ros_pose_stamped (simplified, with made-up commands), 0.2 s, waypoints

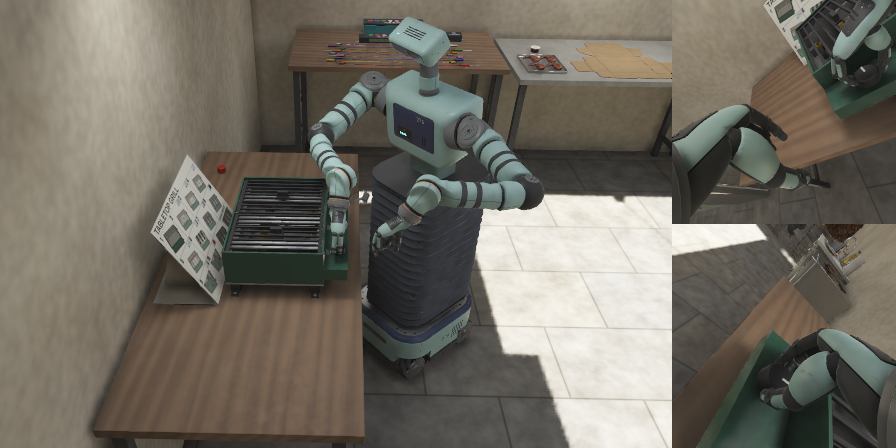R 564 155 122, 0 0 -100, 76 65 0, 32, tips 13 15 105, 18 60 106, 3 60 105. L 548 332 211, 0 0 -100, -94 34 0, 31, tips 13 -9 105, 12 -69 106, 5 -36 62. Base. Camera 1423 1152 1176, -52 -61 -59, -77 64 1
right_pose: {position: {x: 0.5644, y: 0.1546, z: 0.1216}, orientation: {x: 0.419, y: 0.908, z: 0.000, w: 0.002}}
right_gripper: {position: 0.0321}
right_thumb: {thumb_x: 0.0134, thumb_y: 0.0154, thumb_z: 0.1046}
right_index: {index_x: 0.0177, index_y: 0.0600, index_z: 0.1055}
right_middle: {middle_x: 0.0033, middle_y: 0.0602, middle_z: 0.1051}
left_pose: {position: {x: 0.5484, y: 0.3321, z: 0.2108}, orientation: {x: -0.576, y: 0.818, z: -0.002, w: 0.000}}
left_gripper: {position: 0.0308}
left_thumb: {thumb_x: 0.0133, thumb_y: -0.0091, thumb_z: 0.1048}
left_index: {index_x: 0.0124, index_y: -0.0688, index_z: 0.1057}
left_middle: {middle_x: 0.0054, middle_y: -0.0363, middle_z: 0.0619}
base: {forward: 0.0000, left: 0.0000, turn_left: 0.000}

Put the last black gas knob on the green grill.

right_pose: {position: {x: 0.5644, y: 0.1548, z: 0.1214}, orientation: {x: 0.419, y: 0.908, z: 0.000, w: 0.002}}
right_gripper: {position: 0.0169}
right_thumb: {thumb_x: 0.0135, thumb_y: 0.0216, thumb_z: 0.1036}
right_index: {index_x: 0.0173, index_y: 0.0571, index_z: 0.1043}
right_middle: {middle_x: 0.0043, middle_y: 0.0573, middle_z: 0.1042}
left_pose: {position: {x: 0.5484, y: 0.3323, z: 0.2108}, orientation: {x: -0.576, y: 0.818, z: -0.002, w: 0.001}}
left_thumb: {thumb_x: 0.0132, thumb_y: -0.0093, thumb_z: 0.1048}
left_index: {index_x: 0.0124, index_y: -0.0688, index_z: 0.1058}
left_middle: {middle_x: 0.0055, middle_y: -0.0363, middle_z: 0.0620}
base: {forward: 0.0000, left: -0.0001, turn_left: 0.000}
